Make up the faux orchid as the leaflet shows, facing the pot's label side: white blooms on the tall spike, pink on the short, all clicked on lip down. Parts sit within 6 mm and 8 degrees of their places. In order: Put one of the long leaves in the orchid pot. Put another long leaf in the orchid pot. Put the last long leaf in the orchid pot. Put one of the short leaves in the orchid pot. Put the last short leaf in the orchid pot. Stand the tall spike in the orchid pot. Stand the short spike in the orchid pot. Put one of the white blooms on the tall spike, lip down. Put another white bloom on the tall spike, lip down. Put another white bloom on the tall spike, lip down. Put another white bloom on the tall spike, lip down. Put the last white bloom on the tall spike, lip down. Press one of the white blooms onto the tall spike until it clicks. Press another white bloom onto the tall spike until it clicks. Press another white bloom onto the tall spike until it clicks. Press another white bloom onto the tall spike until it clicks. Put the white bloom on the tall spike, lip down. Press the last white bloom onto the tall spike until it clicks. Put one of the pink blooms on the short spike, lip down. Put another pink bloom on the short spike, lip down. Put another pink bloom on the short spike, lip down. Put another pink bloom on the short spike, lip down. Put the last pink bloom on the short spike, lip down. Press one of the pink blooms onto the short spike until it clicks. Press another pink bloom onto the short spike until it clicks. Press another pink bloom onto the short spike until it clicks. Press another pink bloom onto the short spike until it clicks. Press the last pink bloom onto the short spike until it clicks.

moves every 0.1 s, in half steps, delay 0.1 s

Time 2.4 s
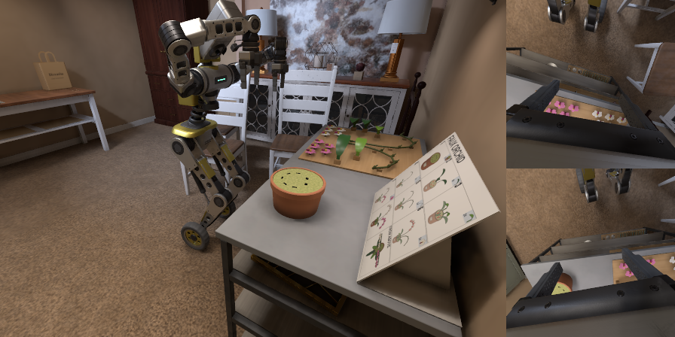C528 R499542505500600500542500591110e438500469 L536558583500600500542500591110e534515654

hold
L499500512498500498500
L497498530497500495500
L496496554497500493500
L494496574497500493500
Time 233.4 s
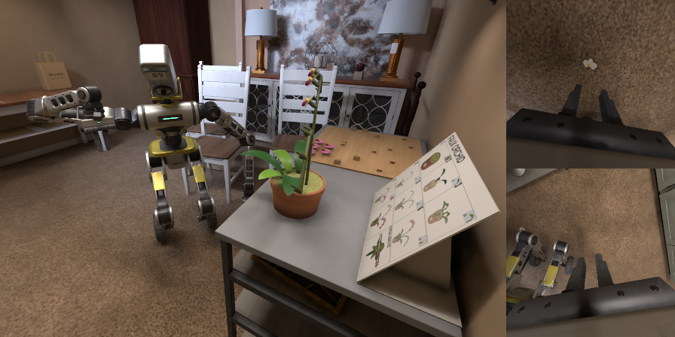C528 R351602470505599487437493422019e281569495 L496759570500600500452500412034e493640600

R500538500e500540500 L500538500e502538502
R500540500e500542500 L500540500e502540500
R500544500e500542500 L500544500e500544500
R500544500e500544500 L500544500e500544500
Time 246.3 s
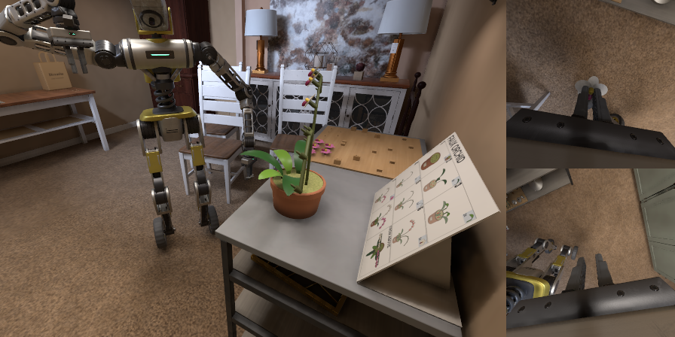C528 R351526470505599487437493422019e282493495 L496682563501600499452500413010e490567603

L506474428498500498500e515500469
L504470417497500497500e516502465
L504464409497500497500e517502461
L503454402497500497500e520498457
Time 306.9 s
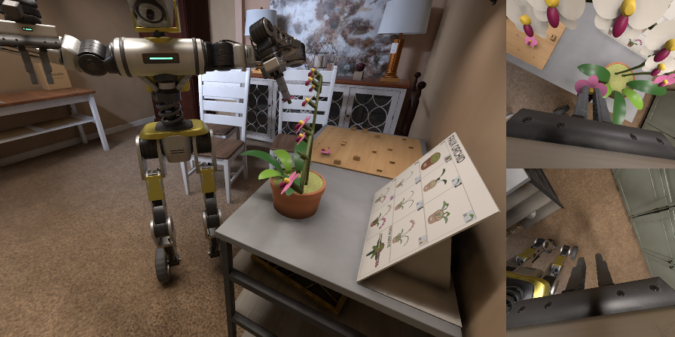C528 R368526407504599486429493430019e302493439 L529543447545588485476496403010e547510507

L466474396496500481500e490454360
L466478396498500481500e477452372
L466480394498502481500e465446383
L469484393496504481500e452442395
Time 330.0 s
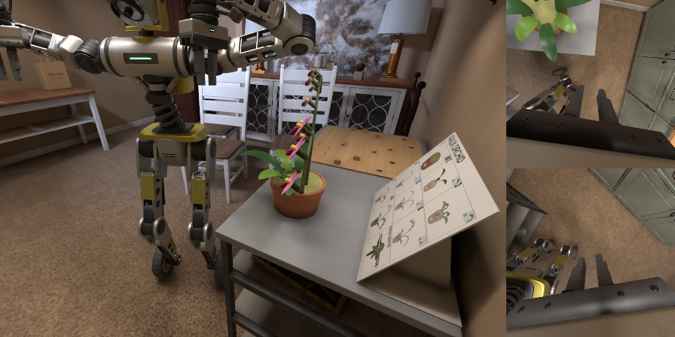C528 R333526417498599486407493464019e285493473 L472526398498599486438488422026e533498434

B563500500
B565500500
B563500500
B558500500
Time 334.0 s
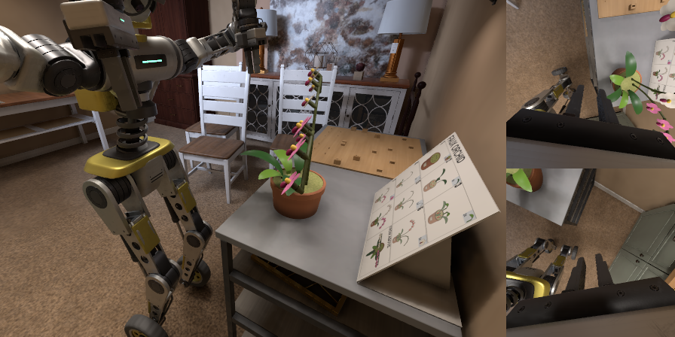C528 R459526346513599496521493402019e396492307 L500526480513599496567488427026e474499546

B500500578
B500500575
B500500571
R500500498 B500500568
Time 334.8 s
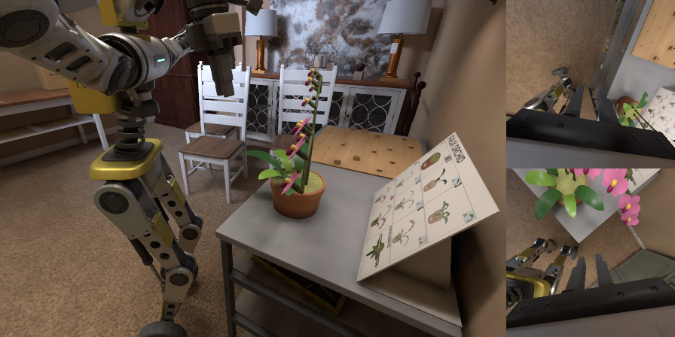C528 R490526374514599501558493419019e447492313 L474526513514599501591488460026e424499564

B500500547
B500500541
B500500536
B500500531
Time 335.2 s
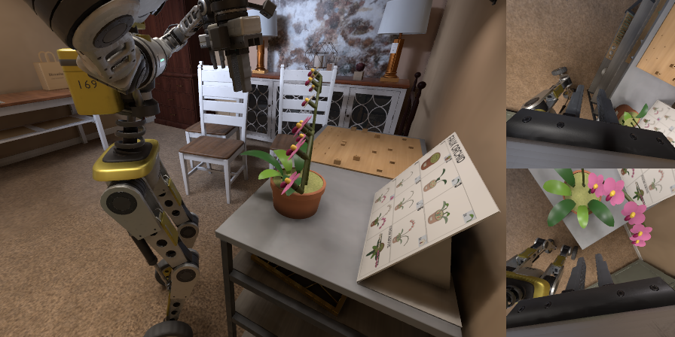C528 R497526385514599503568493427019e462493320 L464526521514599503595488471026e408498565

B500500526
R500500498 B500500521
B500500515
L502500498 B500500509
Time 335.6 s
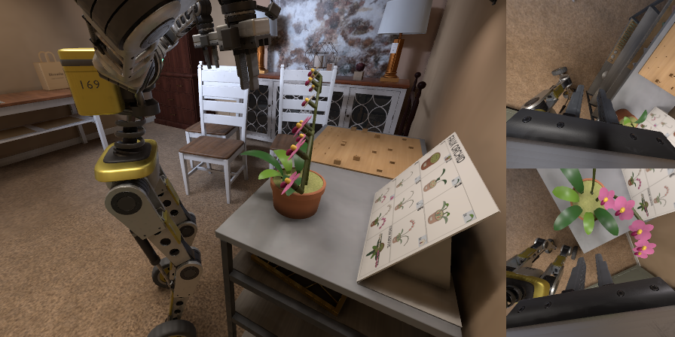C528 R500526391514599504572493431019e470493323 L458526525513599504597488478026e399498565

hold
hold
hold
hold
R513500505502508500540
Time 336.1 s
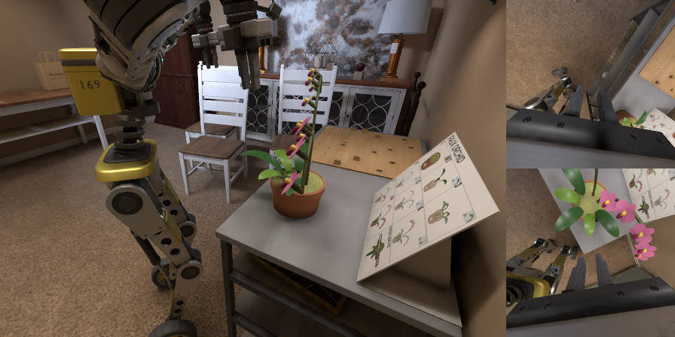C528 R500526391514599504573493432019e470493324 L458526525513599504597488478026e399498565

R528502510505518503540
R548504515509528504524
R564504516511534505500
R571504514512536503500
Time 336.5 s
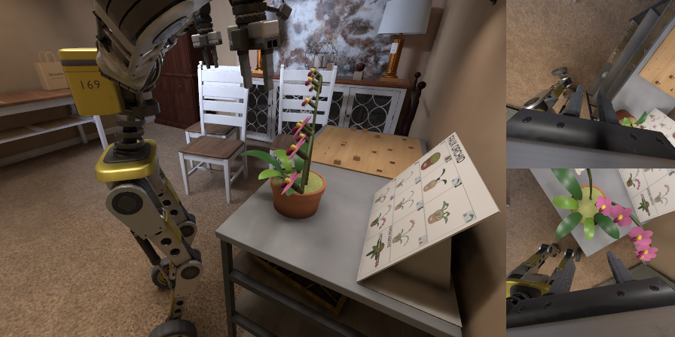C528 R508527394512599507562498421064e474491326 L458526525513599504597488478026e399498565

R570506509511536505500
R567506503511536505500e515488516
R564504498511536505500
R559504495511536505500
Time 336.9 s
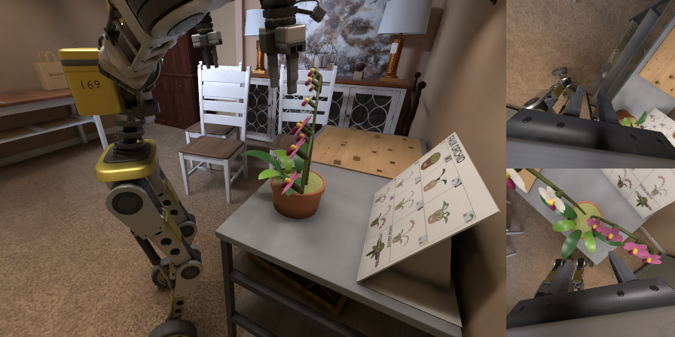C528 R522528395511599512538507408064e477488330 L458526525513599504597488478026e399498565

R555506494511538507500
R551506491511536507500
R550506489510536508500
R546506486510536508500
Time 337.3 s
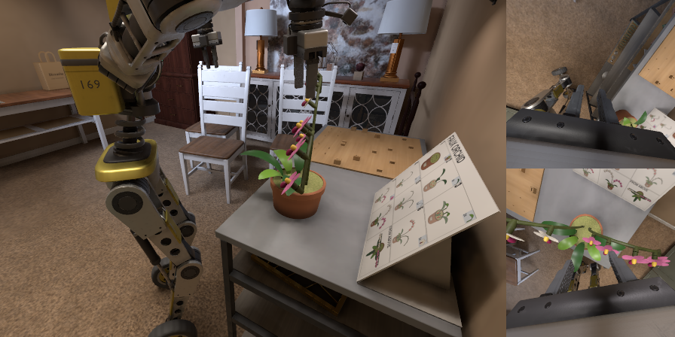C528 R534529393510598517512516402064e480489332 L458526525513599504597488478026e399498565

R543506483512536509500
R541506481512534511500
R539508480512534511500
R535508479510534510500
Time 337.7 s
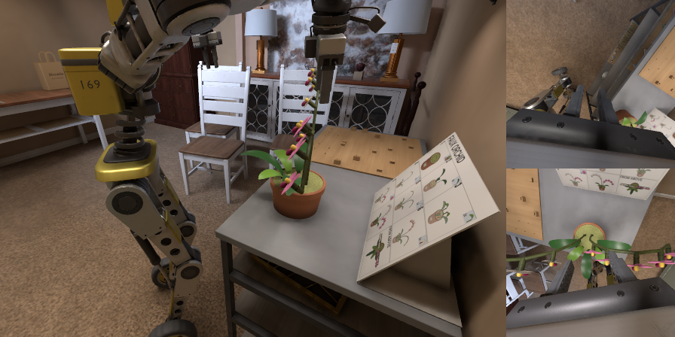C528 R543530389507597523484524404064e483490334 L458526525513599504597488478026e399498565

R532508476510536512500
R528508474511534515500e506498508
R529508472511534515500
R527506471509534514500
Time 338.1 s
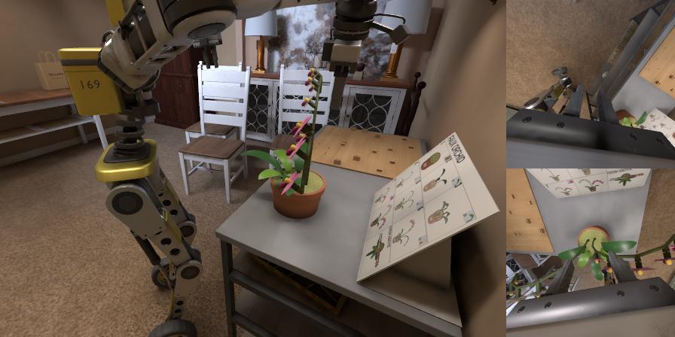C528 R550532384504595530458529414064e484490335 L458526525513599504597488478026e399498565

R521508470509534516500
R517510469511532517500
R515510469510532519500
R514510466508532518500
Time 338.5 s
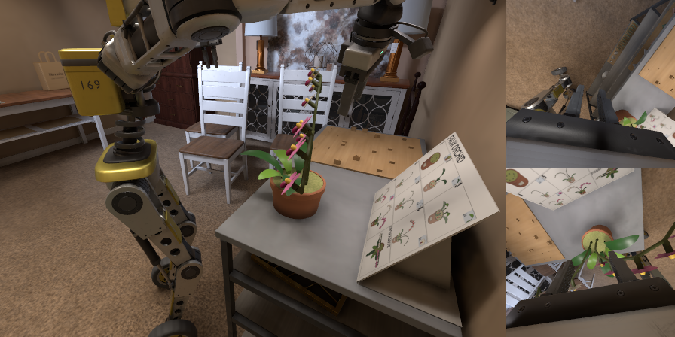C528 R555534377500593537432527432064e486492336 L458526525513599504597488478026e399498565

R512510466508532520500
R508510465510530521500e510518502
R506512464510530521500
R502512462507530522500
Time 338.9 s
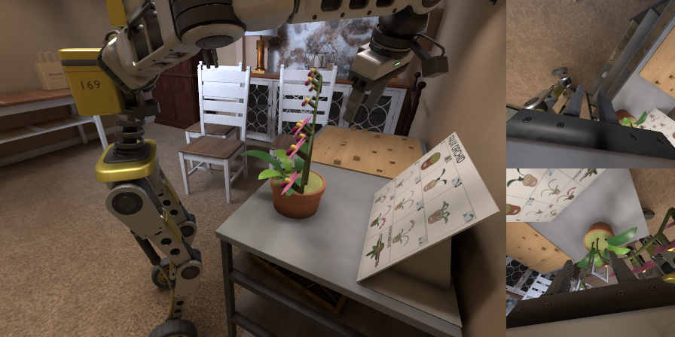C528 R557536370496590543417521449064e488495337 L458526525513599504597488478026e399498565

R499512461507530524500
R495512460507530524500
R491512459507528524500
R487514458505526526500
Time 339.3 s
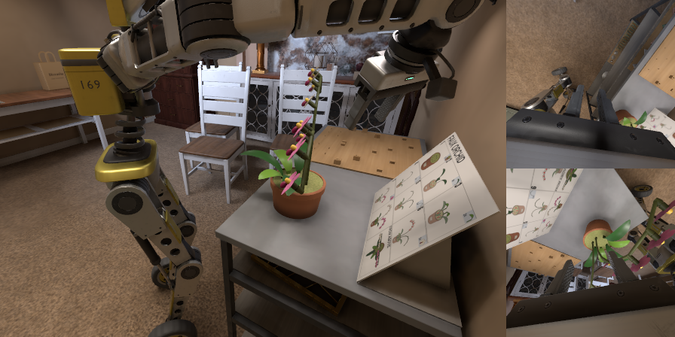C528 R556539361490586550404506472064e489497337 L458526525513599504597488478026e399498565

R483514459504526528500
R479516458504526528500
R475518455504526528500
R469518454504526530500
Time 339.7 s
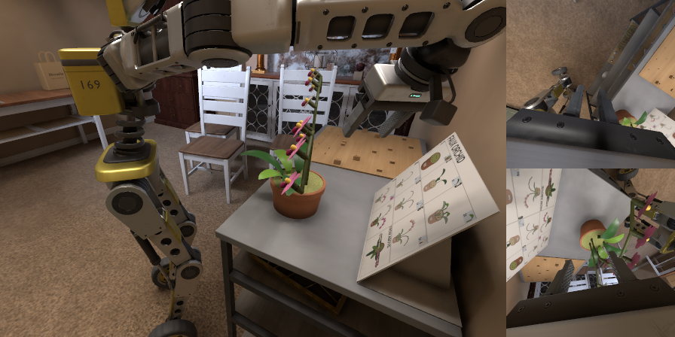C528 R552542353484582555401489489064e490501337 L458526525513599504597488478026e399498565

R463520457504524530500
R456522457504524530500
R450524458503522531500
R443526461501522531500
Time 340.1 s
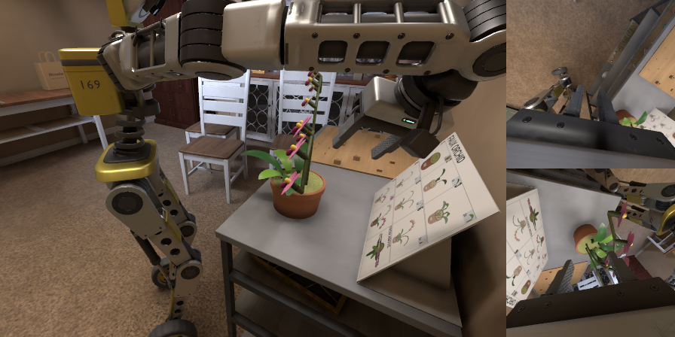C528 R543546343478576561406467506064e487505333 L458526525513599504597488478026e399498565

R436530465501520531500
R435532477500518529500
R441534489500516527500
R457528501500512518500
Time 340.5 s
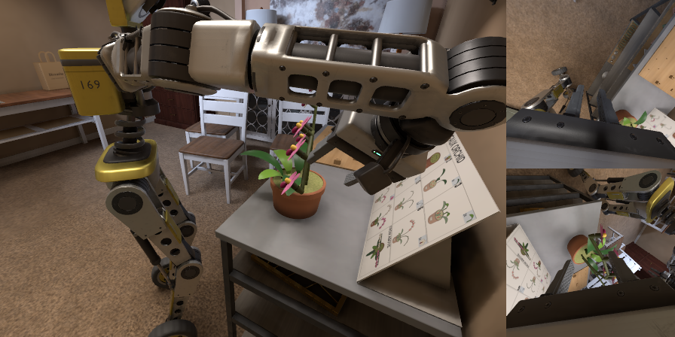C528 R530553337471570565417448519064e477508325 L458526525513599504597488478026e399498565

R474522508499506512500
R488512508499502506500
hold
hold
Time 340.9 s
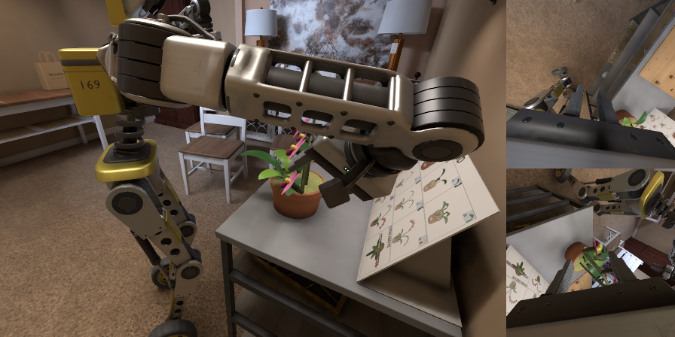C528 R525557338468568566422441523064e474510323 L458526525513599504597488478026e399498565

hold
hold
R493512513
R484524525
R481532531
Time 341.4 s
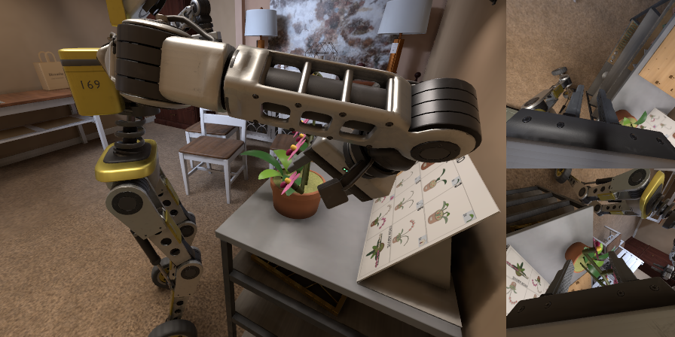C528 R524559340468568566422441523064e472511321 L458526525513599504597488478026e399498565

R483532531500502500494
R488528526
R492518519
R496510509
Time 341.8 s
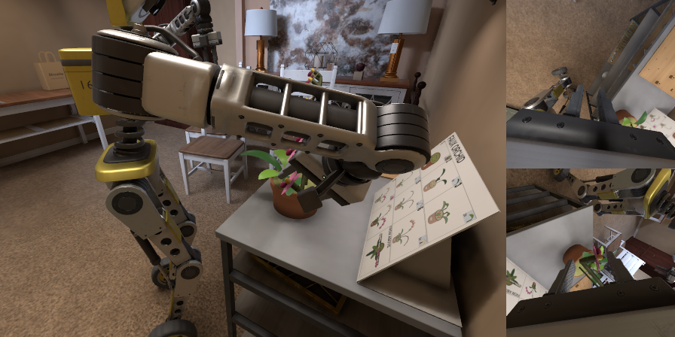C528 R521565346469568566422441523058e468512319 L458526525513599504597488478026e399498565

hold
R500500500
R500498500502500500492
hold
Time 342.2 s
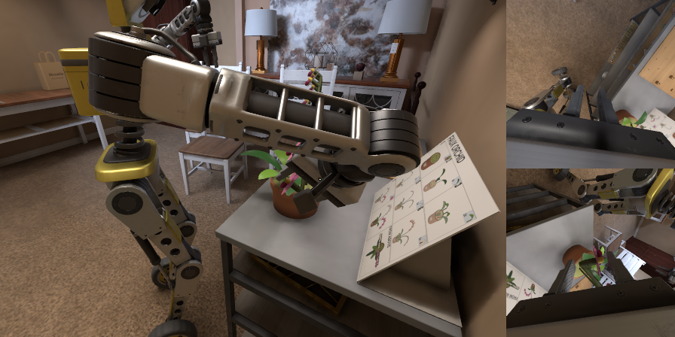C528 R521566347469568567422441523058e468513319 L458526525513599504597488478026e399498565

R500502500
hold
hold
R500500500498500500492
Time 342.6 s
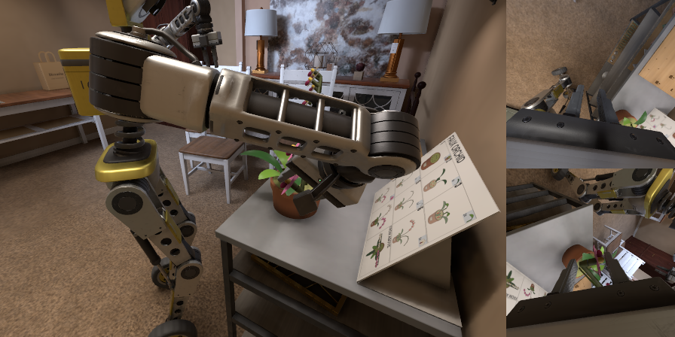C528 R521566347469567567423441523050e468513319 L458526525513599504597488478026e399498565

hold
R500500500
hold
R500500500500500500491
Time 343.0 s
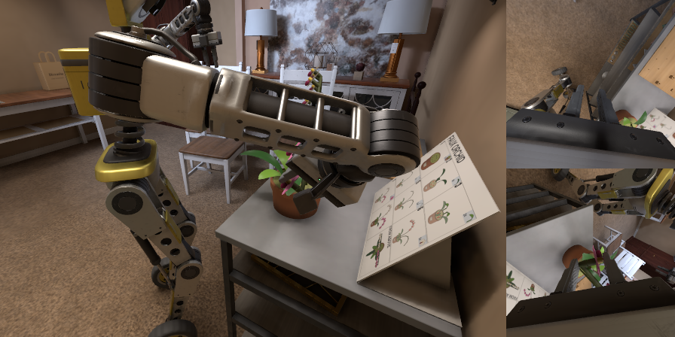C528 R521566347469568567423441523044e468513319 L458526525513599504597488478026e399498565

hold
R500502500
hold
hold
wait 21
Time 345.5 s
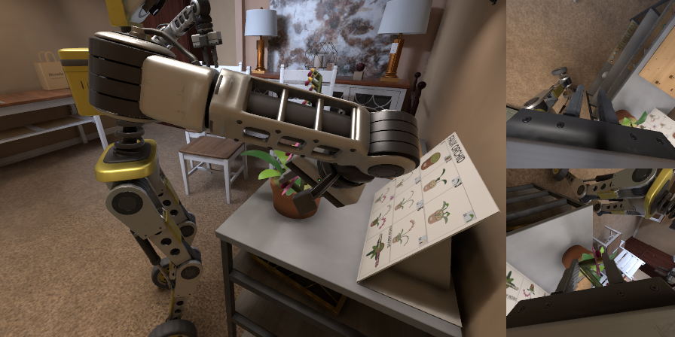C528 R520566347468567567422441523042e468513319 L458526525513599504597488478026e399498565

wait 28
R502500500500500500510
R502500500500500500503
R500500500500500500514
hold
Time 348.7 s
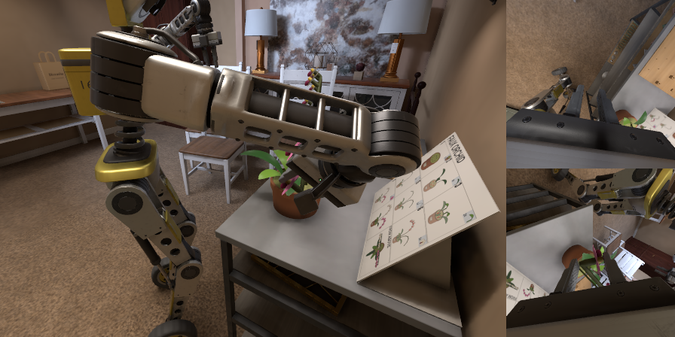C528 R521566347468567567422441523057e468513319 L458526525513599504597488478026e399498565

hold
hold
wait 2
R507486487
R512472474
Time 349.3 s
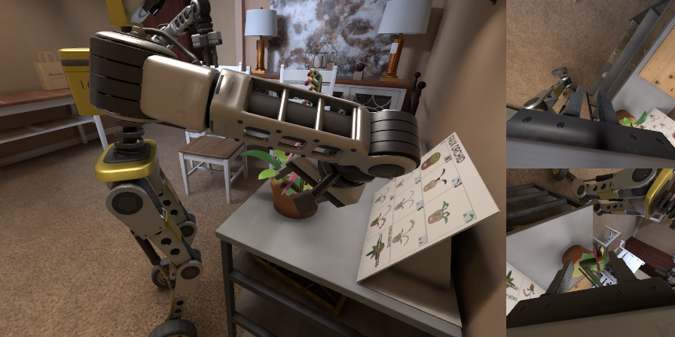C528 R521564345468567567422441523065e469512319 L458526525513599504597488478026e399498565

R518458465500502498500
R518448465
R516434483501504496500
R515424507503506495500
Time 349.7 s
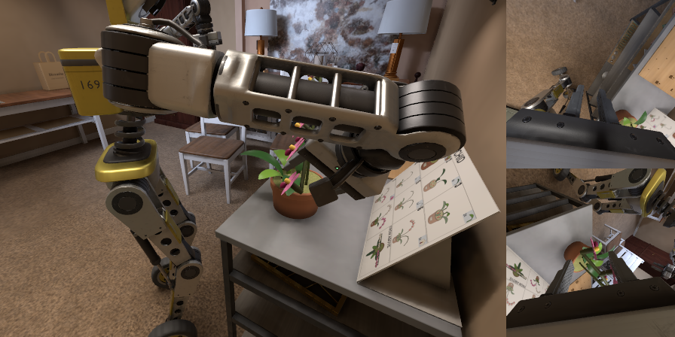C528 R525551340472568568422443524065e471510321 L458526525513599504597488478026e399498565

R517436526
R517456535502500502500
R513480534501496504500
R506496526
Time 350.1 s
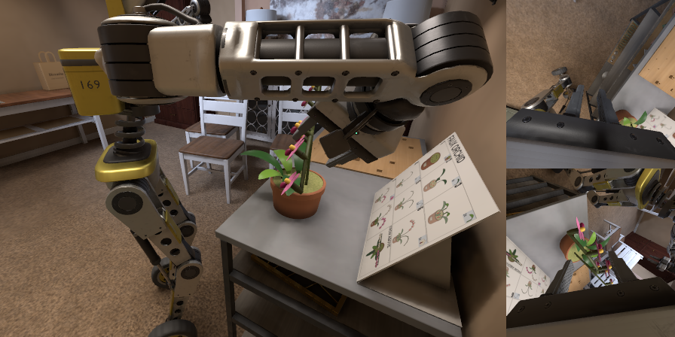C528 R528543346471567569422442524065e473508322 L458526525513599504597488478026e399498565

R501502515
R499502504502500500500
R500500500
hold
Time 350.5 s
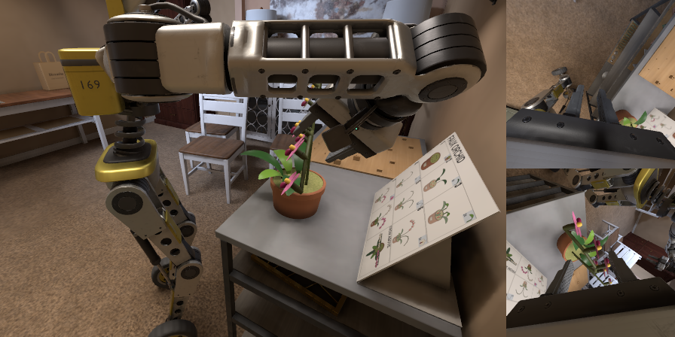C528 R528544348471566569422442523065e473508322 L458526525513599504597488478026e399498565

R500502502
R493512513
R485522523500500498500
R483530531
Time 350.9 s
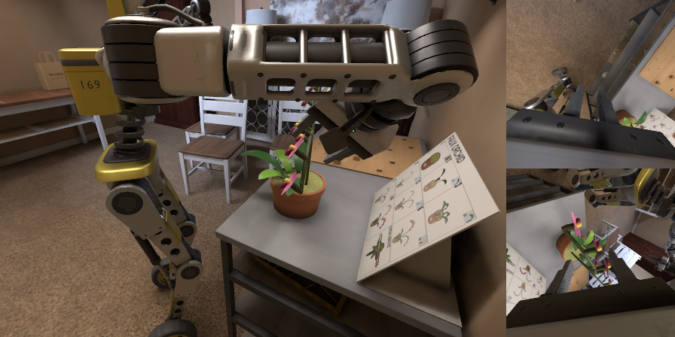C528 R526546350471566569422442523065e471509321 L458526525513599504597488478026e399498565

R485532531500500498492
R488526526
R492518519500500500487
R496510509
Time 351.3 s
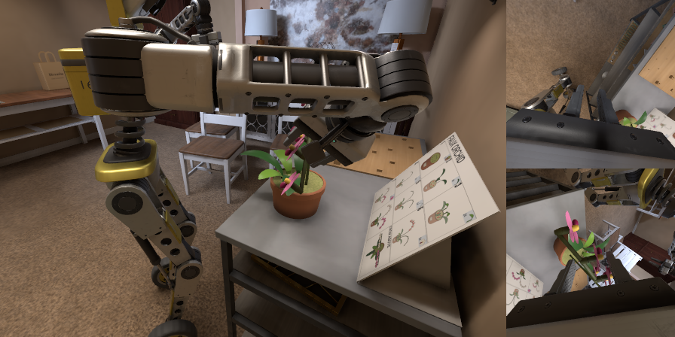C528 R524551356471566569421442522046e467511319 L458526525513599504597488478026e399498565

R500508508500500502489
R502510509
R502512509500502502500
hold
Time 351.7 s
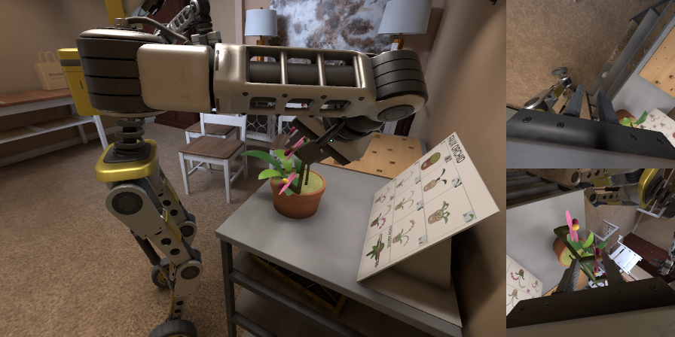C528 R523551356472566569421443523041e467511319 L458526524513599504597488478026e399498565

R502512509
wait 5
R502512509500500502510
R502512509500500502503
R503506507500500500513
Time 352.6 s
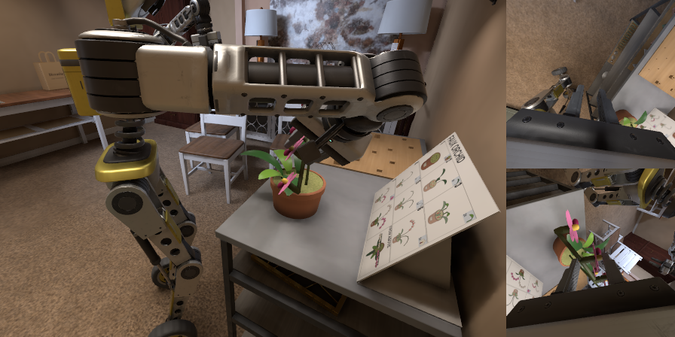C528 R524552357471566569422442523051e468512319 L458526525513599504597488478026e399498565

hold
hold
hold
hold
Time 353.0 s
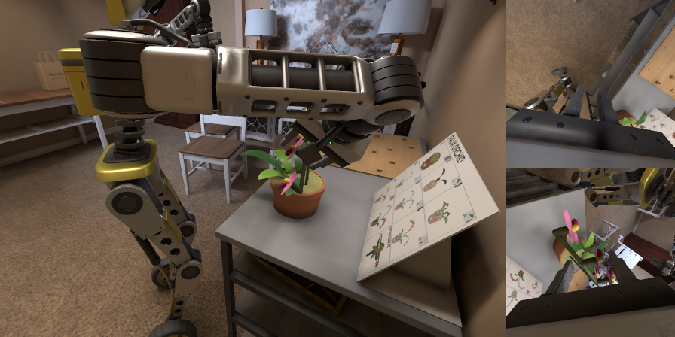C528 R524552357471566569421442523064e467512319 L458526525513599504597488478026e399498565

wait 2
R505488487
R512474474
R518462467498500500500
R520456474496498501500
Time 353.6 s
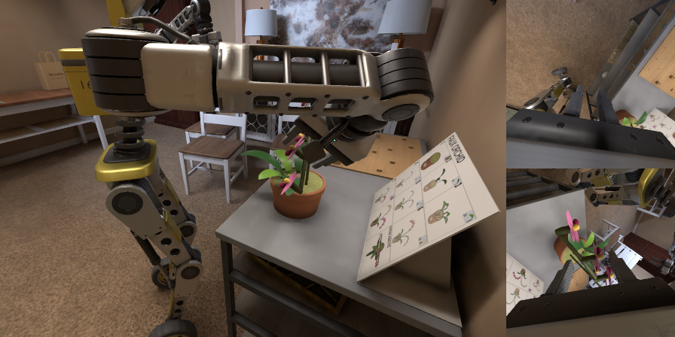C528 R525549353471566569422442523064e469510320 L458526525513599504597488478026e399498565

R525454508494496501500
R527454543491494502500e535466526
R525462555491494502500
R518470547491494502500
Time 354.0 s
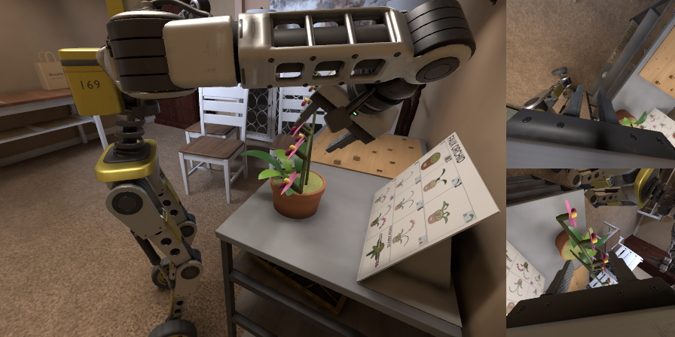C528 R531539357469570565421443524064e477504325 L458526525513599504597488478026e399498565

R511484533495494503500
R503496523497496503500
R499502512
hold
